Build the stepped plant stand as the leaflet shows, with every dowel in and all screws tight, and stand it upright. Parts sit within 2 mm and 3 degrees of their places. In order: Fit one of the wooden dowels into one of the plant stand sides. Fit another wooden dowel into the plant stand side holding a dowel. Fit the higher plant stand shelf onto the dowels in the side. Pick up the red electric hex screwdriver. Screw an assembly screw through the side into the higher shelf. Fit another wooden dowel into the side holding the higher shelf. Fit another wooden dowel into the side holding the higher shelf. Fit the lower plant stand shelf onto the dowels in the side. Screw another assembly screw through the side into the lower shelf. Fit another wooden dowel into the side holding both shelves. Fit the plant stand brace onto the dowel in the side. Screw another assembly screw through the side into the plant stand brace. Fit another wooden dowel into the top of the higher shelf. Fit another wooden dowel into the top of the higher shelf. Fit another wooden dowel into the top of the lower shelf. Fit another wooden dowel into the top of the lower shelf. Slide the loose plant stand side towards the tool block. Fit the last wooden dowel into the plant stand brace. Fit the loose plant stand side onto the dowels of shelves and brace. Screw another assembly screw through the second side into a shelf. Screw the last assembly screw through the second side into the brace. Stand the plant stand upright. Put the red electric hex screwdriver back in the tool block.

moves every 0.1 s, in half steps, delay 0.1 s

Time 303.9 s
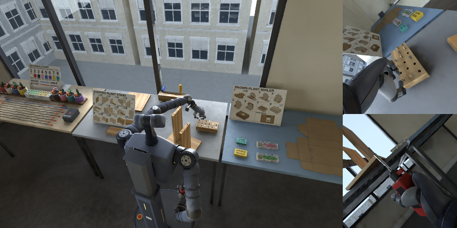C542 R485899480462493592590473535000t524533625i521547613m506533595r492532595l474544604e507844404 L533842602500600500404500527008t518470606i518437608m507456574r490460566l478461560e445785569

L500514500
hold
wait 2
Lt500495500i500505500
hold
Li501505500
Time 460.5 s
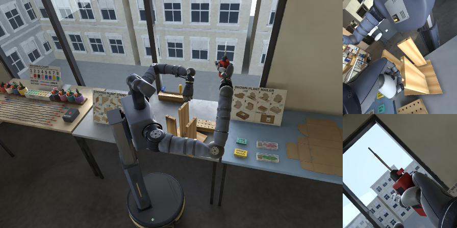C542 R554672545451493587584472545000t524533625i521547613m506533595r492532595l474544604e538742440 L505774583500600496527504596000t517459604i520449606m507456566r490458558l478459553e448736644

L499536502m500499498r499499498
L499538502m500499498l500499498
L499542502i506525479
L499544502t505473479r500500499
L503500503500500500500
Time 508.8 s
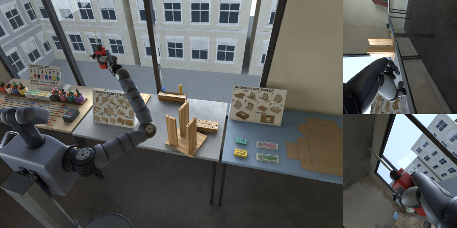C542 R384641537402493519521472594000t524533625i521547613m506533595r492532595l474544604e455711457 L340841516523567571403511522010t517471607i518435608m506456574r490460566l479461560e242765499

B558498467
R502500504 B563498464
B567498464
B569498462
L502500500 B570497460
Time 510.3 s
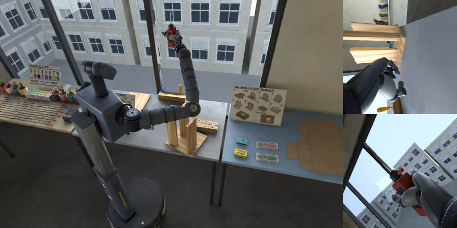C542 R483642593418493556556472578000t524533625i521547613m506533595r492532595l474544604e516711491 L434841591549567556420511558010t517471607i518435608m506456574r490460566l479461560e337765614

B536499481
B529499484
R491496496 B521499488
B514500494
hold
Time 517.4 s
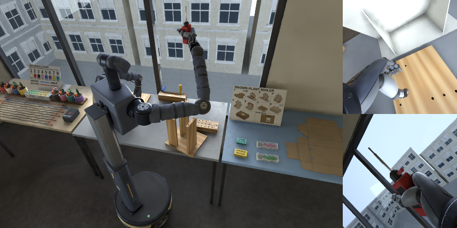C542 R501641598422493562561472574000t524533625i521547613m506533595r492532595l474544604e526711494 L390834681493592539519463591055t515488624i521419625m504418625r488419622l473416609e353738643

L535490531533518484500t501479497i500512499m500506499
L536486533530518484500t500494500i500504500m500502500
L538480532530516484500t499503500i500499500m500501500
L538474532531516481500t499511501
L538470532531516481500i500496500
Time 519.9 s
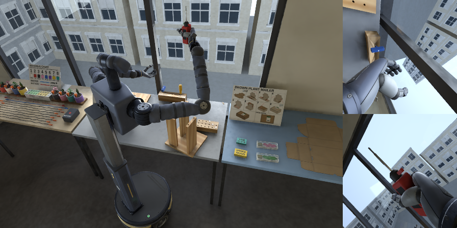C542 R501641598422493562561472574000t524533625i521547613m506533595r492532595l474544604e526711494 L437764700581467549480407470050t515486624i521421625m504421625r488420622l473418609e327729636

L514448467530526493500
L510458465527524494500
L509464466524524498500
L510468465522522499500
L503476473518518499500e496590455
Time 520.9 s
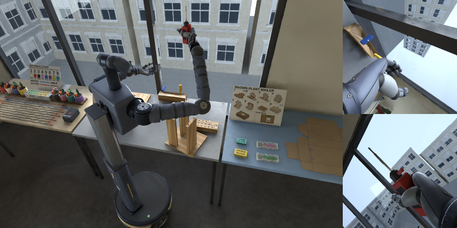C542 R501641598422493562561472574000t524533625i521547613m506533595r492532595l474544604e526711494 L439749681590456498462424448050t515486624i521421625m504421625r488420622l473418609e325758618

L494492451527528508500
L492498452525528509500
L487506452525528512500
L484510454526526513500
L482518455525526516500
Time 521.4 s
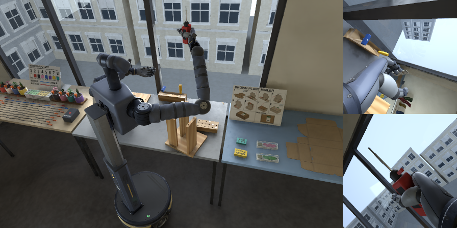C542 R501641598422493562561472574000t524533625i521547613m506533595r492532595l474544604e526711494 L437750667589470466455432442050t515486624i521421625m504421625r488420622l473418609e323760615

L479522457523526517500
L475526459522526520500
L470528462522524520500
L467532465523524521500
L465534469521524522500
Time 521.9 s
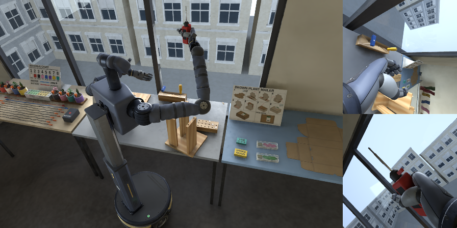C542 R501641598422493562561472574000t524533625i521547613m506533595r492532595l474544604e526711494 L429758655582496442453437438050t515486624i521421625m504421625r488420622l473418609e318755615

L461536471520524523500
L458538473521522525500
L455538477522520527500
L453538478522520527500
L449536482519520526500
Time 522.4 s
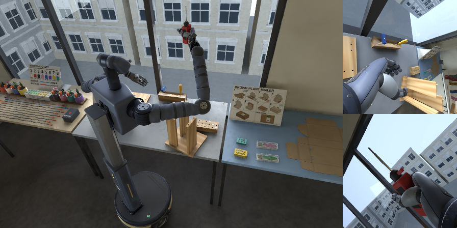C542 R501641598422493562561472574000t524533625i521547613m506533595r492532595l474544604e526711494 L417770648566526430456438435050t515486624i521421625m504421625r488420622l473418609e311746615

L446534484520520528500
L445532487520518528500
L442530491520518528500
L441528492521518530500
L440524494521516530500
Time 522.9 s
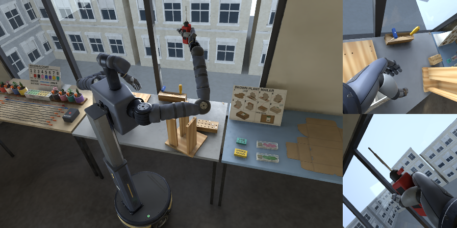C542 R501641598422493562561472574000t524533625i521547613m506533595r492532595l474544604e526711494 L401780645543554428461439431050t515486624i521421625m504421625r488420622l473418609e306739614

L439522497519516531500
L436516499519516531500
L434512500519514531500
L435508502521512530500
L435502502521512530500
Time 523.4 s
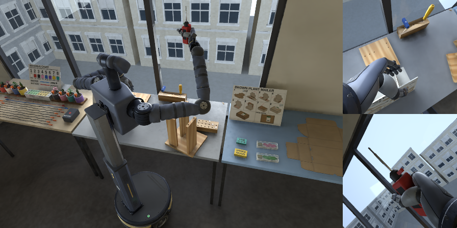C542 R501641598422493562561472574000t524533625i521547613m506533595r492532595l474544604e526711494 L385785645519573435468442425050t515486624i521421625m504421625r488420622l473418609e303736611

L436496503520512532500
L436492503520512532500
L445490503520510528500
L454490503517508523500e495516482
L469492501510506515500e499520487
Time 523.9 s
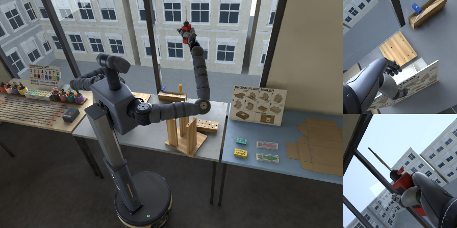C542 R501641598422493562561472574000t524533625i521547613m506533595r492532595l474544604e526711494 L366783647489586451475450417050t515486624i521421625m504421625r488420622l473418609e299736605

hold
hold
hold
hold
hold
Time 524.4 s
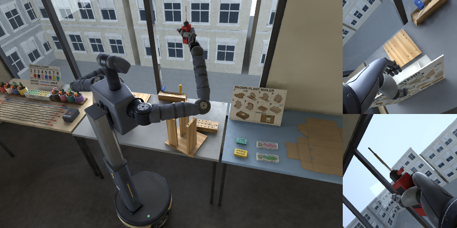C542 R501641598422493562561472574000t524533625i521547613m506533595r492532595l474544604e526711494 L365783647486587452476450417050t515486624i521421625m504421625r488420622l473418609e299737604

L498516492
L497530486
L495536482
L495534482
L493532483
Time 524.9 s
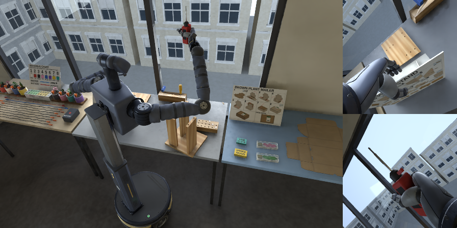C542 R501641598422493562561472574000t524533625i521547613m506533595r492532595l474544604e526711494 L364789644486587452476450417050t515486624i521421625m504421625r488420622l473418609e298738602

L494528485
L497516490
hold
L499500498
hold
Lt500495500i500504500m500504500r500504500l500504500
Li500505500r500505500l500505500
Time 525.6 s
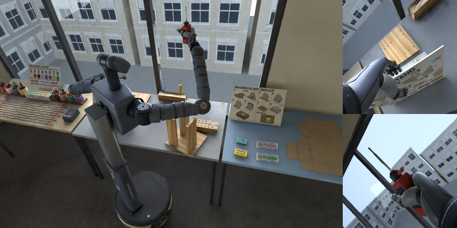C542 R501641598422493562561472574000t524533625i521547613m506533595r492532595l474544604e526711494 L363794642486587452476450417050t515486624i521421625m504421625r488420622l473418609e297740598

Lt500495500i500505500m500504500r500505500
Lt500496500i500505500m500504500r500505500l500505500
Lt500496500i500505500m500504500r500505500l500505500
Li500505500m500504500r500505500l500505500
Lt500496500i500505500m500504500r500505500l500505500
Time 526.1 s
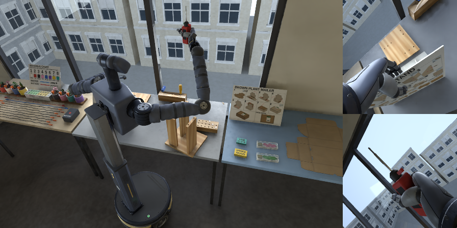C542 R501641598422493562561472574000t524533625i521547613m506533595r492532595l474544604e526711494 L363794642486587452476450417035t515479624i521429625m504428625r488428622l473426609e297740598

Lt500496500i500505500m500504500r500505500l500505500
Lt500496500i500505500m500504500r500505500l500505500
Lt500496500i500505500m500504500r500505500l500505500
Lt500496500i500505500m500504500r500505500l500505500
Lt500496500i500505500m500504500r500505500l500505500
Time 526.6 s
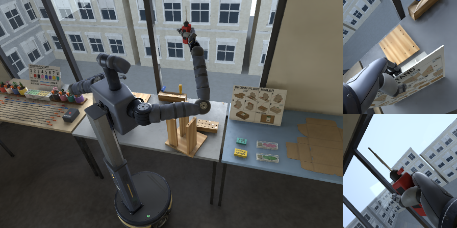C542 R501641598422493562561472574000t524533625i521547613m506533595r492532595l474544604e526711494 L363794642486587452476450417023t515473624i521436625m504434625r488436622l472433609e297740598

Lt500496500i500505500m500504500r500505500l500505500
Lt500496500i500505500m500504500r500505500l500505500
Lt500496500i500505500m500504500r500505500l500505500
Lt500495500i500505500m500504500r500505500l500505500
Lt500495500i500501500m500504500r500505500l500505500
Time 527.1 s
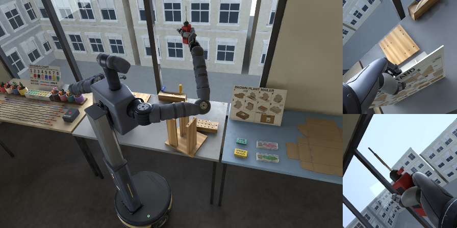C542 R501641598422493562561472574000t524533625i521547613m506533595r492532595l474544604e526711494 L363794642486587452476450417011t515468624i521443626m504440625r488443622l472441609e297740598

Lt500495500m500504500r500505500l500505500
Lt500495500m500504500r500501500
Lt500495500m500504500
Lt500495500m500504500
Lt499500500m500505500
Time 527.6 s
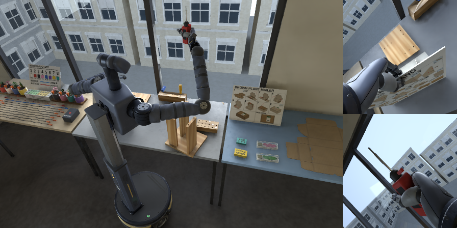C542 R501641598422493562561472574000t524533625i521547613m506533595r492532595l474544604e526711494 L363794642486587452476450417002t515461625i521444626m504445625r488445622l472446609e297740598

Lt501487495i499507497m500503498r500503499l501501499
Lt503475488i499514494m500506496r500504498l501502499
Lt505465482i499518492m501508495r501505498
Lt504468483i499516493m501509495r501506498
hold
hold
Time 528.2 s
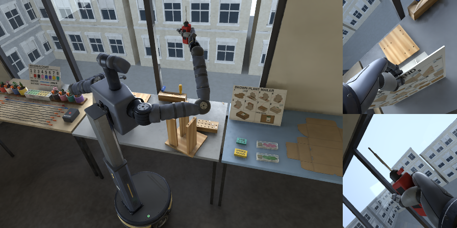C542 R501641598422493562561472574000t524533625i521547613m506533595r492532595l474544604e526711494 L363794642486587452475450417000t516459624i521447625m504446625r488446622l473447609e297740598

L500500496501502502500r501506497
L498500492
L499500489500504500500
L498500488500504500500
L499500487500506500500
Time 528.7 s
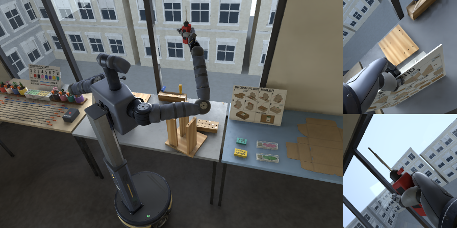C542 R501641598422493562561472574000t524533625i521547613m506533595r492532595l474544604e526711494 L363794640485587453473450418000t515458624i518446625m504446625r488447622l472447609e296740597

L499500487i502517492r500504498l499501500e500508491
L499500485500504500500l500501500e500512488
L497500486501506502500e500512488
L498500488501506502500e501510490
L498500488498504501500e501510490
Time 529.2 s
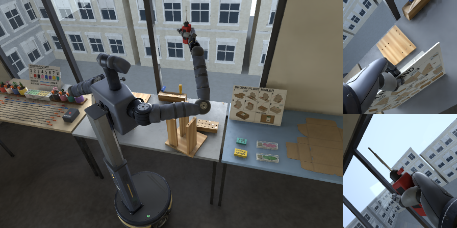C542 R501641598422493562561472574000t524533625i521547613m506533595r492532595l474544604e526711494 L363794637482587454469451419000t515458624i517446625m504446625r487448621l472448609e296742594

L497500486498504501500e501510490
L498500488500506500500
L498500488500506500500
L498500488500506500500i502519492m500509495
L498500488
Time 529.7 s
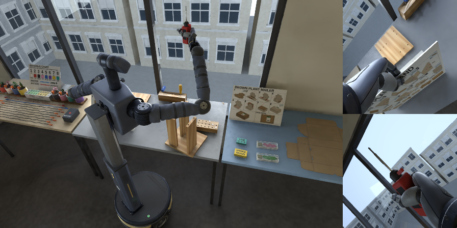C542 R501641598422493562561472574000t524533625i521547613m506533595r492532595l474544604e526711494 L362794634480587454465450421000t515458623i517446625m504446625r487448621l473449609e296744591

L498500488501504502500
L499500485501506502500t501470484i498517492
L499500487500506500500
L498500492
Li500518491r501502499
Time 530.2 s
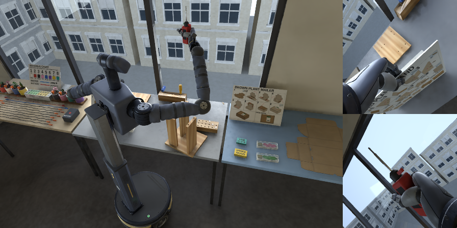C542 R501641598422493562561472574000t524533625i521547613m506533595r492532595l474544604e526711494 L362794631478587455462450422000t516458624i519446625m503447624r487448621l473449609e295744589

hold
L499500498
Lt500470484i497517492
L497500490500498500500
L495500482500492500500
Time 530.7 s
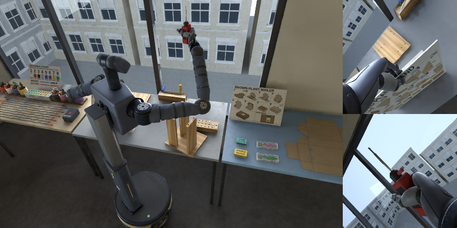C542 R501641598422493562561472574000t524533625i521547613m506533595r492532595l474544604e526711494 L362794630478587455462450422000t516458623i518445625m503447624r488448621l473449609e295744589

L492500477500490500500i503520491r500501499
L492500477500490500500
L492500477500488500500
L492500477499488503500i499518492r500501500
L493500483
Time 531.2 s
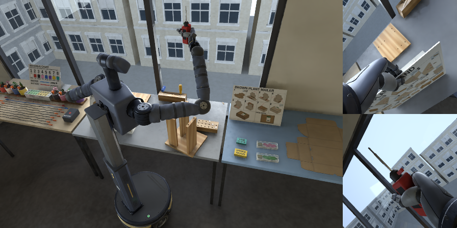C542 R501641598422493562561472574000t524533625i521547613m506533595r492532595l474544604e526711494 L360794625483587453469450419000t516458624i522446625m503447624r488447621l473448609e294745582

L499500494500498500500
Li503520490r500503499l501501500
L500500500
Lt501475488i502519491m501508497
Lt499489496i499508497m501503499r500501500
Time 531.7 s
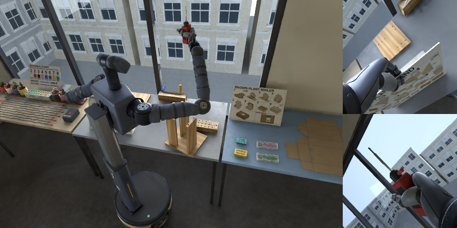C542 R501641598422493562561472574000t524533625i521547613m506533595r492532595l474544604e526711494 L360794623483587453471450418000t516458624i521446625m503447624r487447621l473448609e294745581

Lt499500500i496500500m500499500r500499500l499499500
Lt499501500i495498500m500497500r500497500l499497500
Lt499502500i497497500m499496500r500496500l499496500
Lt499503500i499496500m499496500r500495500l500495500
Lt499512500i500488500m500490501r500489500l499489500
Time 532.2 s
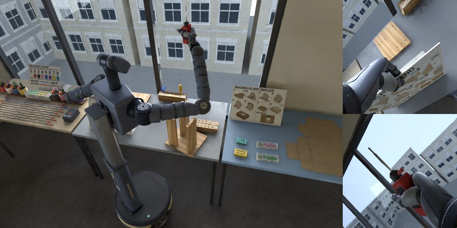C542 R501641597422493562561472574000t524533625i521547613m506533595r492532595l474544604e526711494 L360794623483587453471450418003t515461624i517443625m503443625r487444621l472445609e294745581

Lt500514500i502488500m501488500r500489500l500485500
Li503491500m501490500r500489500l500488500
Lm501495500l501492500
Li502499500
Ll500498500
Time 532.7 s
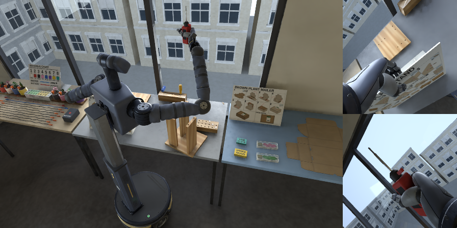C542 R501641598422493562561472574000t524533625i521547613m506533595r492532595l474544604e526711494 L360794623483587453471450418028t515475624i520431625m503431625r487431621l472430609e294745581

hold
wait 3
L504474511t500507500i500493500m500493500r500493500l500493500
L507450526t500516500i500484500m500485500r500485500l500484500
L510438531t500523500i500477500m500477500r500481501l500479499
L511436528t500527500i500474500m500474500r500477501l500479495
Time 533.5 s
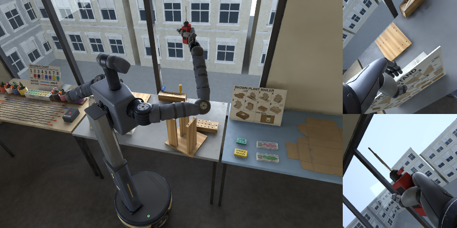C542 R501641597422493562561472574000t524533625i521547613m506533595r492532595l474544604e526711494 L361787627483587453471450418049t515485624i521421625m504421625r487420622l472417610e295744587

L508430518t500523499i500480500m500476500r500479500l500483493
L501434506t500515498l500488494
L499458498i500494499r500491499
hold
hold
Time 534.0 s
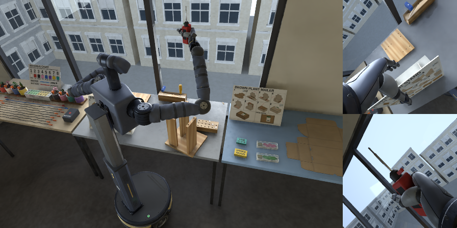C542 R501641597422493562561472574000t524533625i521547613m506533595r492532595l474544604e526711494 L362773630483587453471450418096t515512623i521395624m504394625r487395622l472396602e296742594

L498500501
Ll500501501
L500500500
L504502500l499500500
L509504500499498498500e506510506
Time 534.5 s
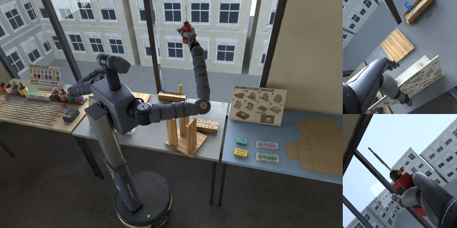C542 R501641598422493562561472574000t524533625i521547613m506533595r492532595l474544604e526711494 L362773630483587453471450418096t515513623i521396625m504393625r487394622l472396602e296741595

L514506501498498496500l500499500e509514509
L519506501498498496500e510514510
L523508501497498495500e511512512
L529510502497498495500e514514517
L533510502497496495500e519514522
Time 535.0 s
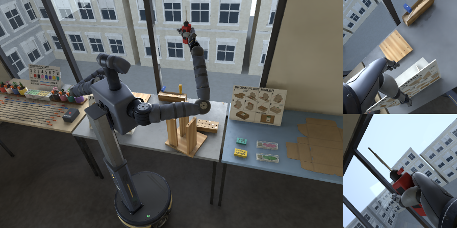C542 R501641598422493562561472574000t524533625i521547613m506533595r492532595l474544604e526711494 L367775630487586451471449419096t515513623i521396625m504393625r487394622l472396602e299745598

L538510502497496495500e521514525
L542512502497496495500e524516528
L545512503495496496500e526516531
L548510504495496496500e529514532
L549510503497496495500e532512533
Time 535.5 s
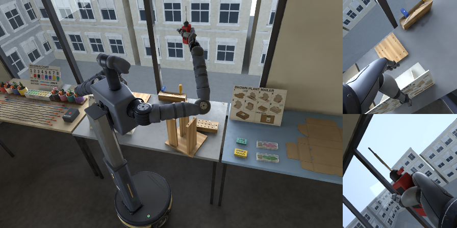C542 R501641598422493562561472574000t524533625i521547613m506533595r492532595l474544604e526711494 L379778631492585447472447420096t515513623i521396625m504393625r487394622l472395602e306749606

L551510502498496496500e531510535
L551508502499496498500e535506538
L552506503499494498500e536502540
L550506504500494500500e536498540
L548506508501494502500
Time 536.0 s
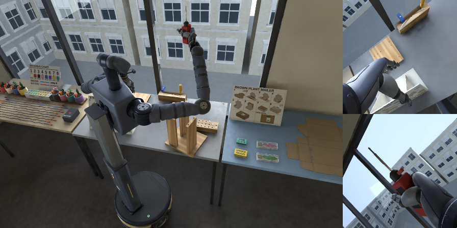C542 R501642598422493562561472574000t524533625i521547613m506533595r492532595l474544604e526711494 L393780632496584445474446420096t515513623i521396625m504393625r487394622l472395602e315750617

L546506509504492503500
L542506509505490504500e535486538
L538504511506488506500e531478540
L534504516507488505500e530472538
L527504520508488507500e528470535
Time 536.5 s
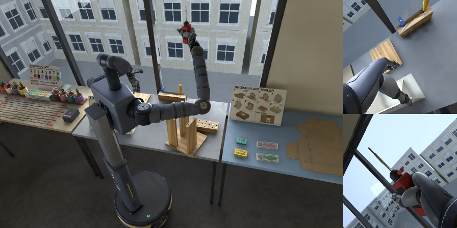C542 R501642598422493562561472574000t524533625i521547613m506533595r492532595l474544604e526711494 L405782635496585448484448416096t515513623i521396625m504393625r487394622l472395602e325745628

L520502523509484509500e525466532
L515502528511482508500e521464530
L510502531514482508500e517462527
L503502535514480508500e515460524
L498500538516480507500e511460519
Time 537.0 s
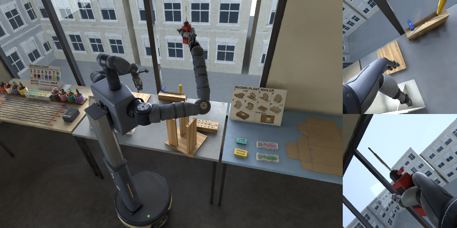C542 R501641598422493562561472574000t524533625i521547613m506533595r492532595l474544604e526711494 L409783643496590457501456410096t515513623i521396625m504393625r487394622l472395602e331735636

L492500539516478507500e507460517
L485498543516476507500e503460514
L479496546516476507500e501462511
L477496545517476506500e500460509
L474496544517476506500e497464506
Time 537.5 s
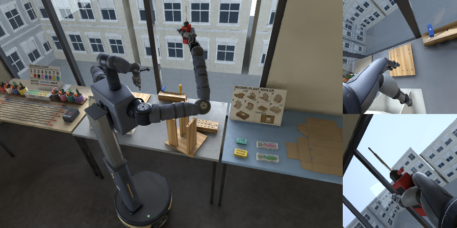C542 R501641598422493562561472574000t524533625i521547613m506533595r492532595l474544604e526711494 L406783654497595468521469407096t515513623i521396625m504393625r487394622l472395602e332727639

L469494544516476505500e495468503
L466494542516476505500e491470500
L465494540515476503500e490474499
L464494538514478504500e490476499
L463494536513478502500e492478498
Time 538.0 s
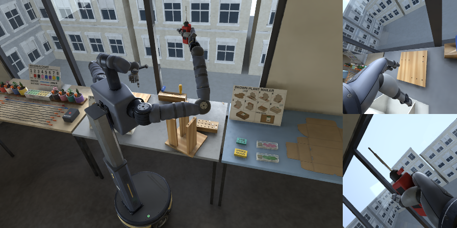C542 R501641598422493562561472574000t524533625i521547613m506533595r492532595l474544604e526711494 L397782667499599483545485412096t515513623i521396625m504393625r487394622l472395602e330717639

L465494533513478502500e489482497
L468496529512480500500e492484498
L469496526512482500500e492484498
L469496522510484501500e491488496
L471496518508486502500e489490497
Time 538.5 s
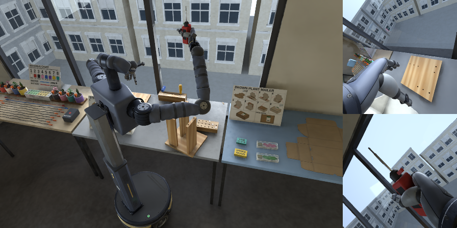C542 R501641598422493562561472574000t524533625i521547613m506533595r492532595l474544604e526711494 L388780676500600494561495421096t515513623i521396625m504393625r487394622l472395602e327713638

L475496516507488501500e494494497
L480498513506490499500e492494498
L484500509504492500500e495494498
L488498507503494501500
L491498505503496501500
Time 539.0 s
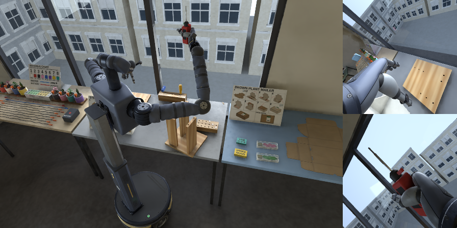C542 R501641598422493562561472574000t524533625i521547613m506533595r492532595l474544604e526711494 L383780680500600499568499427096t515513623i521396625m504393625r487394622l472395602e326711637

hold
hold
hold
L498534505500492500500
L496570514500482500500
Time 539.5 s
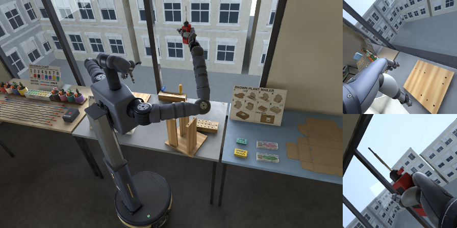C542 R501641597422493562561472574000t524533625i521547613m506533595r492532595l474544604e526711494 L382782681500600500571500429096t515513623i521396625m504393625r487394622l472395602e327712638

L496594518500476500500
L497602520500474500500
L494606519500474500500e558526523
L494604519500474500500e567530522
L496602518502472499500
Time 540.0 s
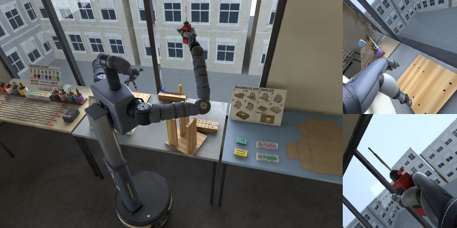C542 R501642598422493562561472574000t524533625i521547613m506533595r492532595l474544604e526711494 L381810686500600499585500448096t515513623i521396625m504393625r487394622l472395602e341718644

L496602518502472499500
L494604519500474500500
L496602518500476500500
L496590514500480500500
L498574508502486499500
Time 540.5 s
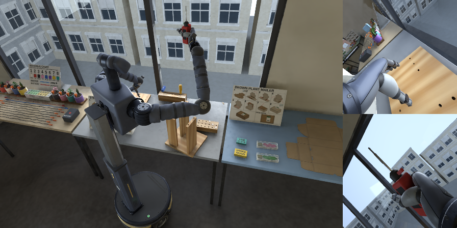C542 R501641598422493562561472574000t524533625i521547613m506533595r492532595l474544604e526711494 L380835691500600499595500468096t515513623i521396625m504393625r487394622l472395602e356731645

L497554504
L498540501
L497528499501500502500
L499520498
L502510499
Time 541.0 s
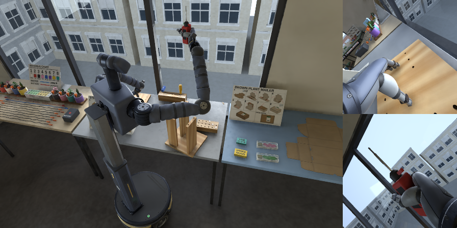C542 R501641597422493562561472574000t524533625i521547613m506533595r492532595l474544604e526711494 L380848692500600500596500472096t515513623i521396625m503393625r487394622l472395602e367743642

L500506500
Lm501501500
hold
L500504496
L504506475m501502501
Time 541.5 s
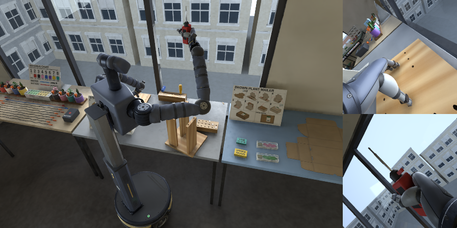C542 R501641597422493562561472574000t524533625i521547613m506533595r492532595l474544604e526711494 L380848691499600500596501472096t515513623i521396625m504393624r487394622l472395602e367744642

L507506450
L508506436
L511506432t500499500m498505502
L519508435
L525508438m498507502
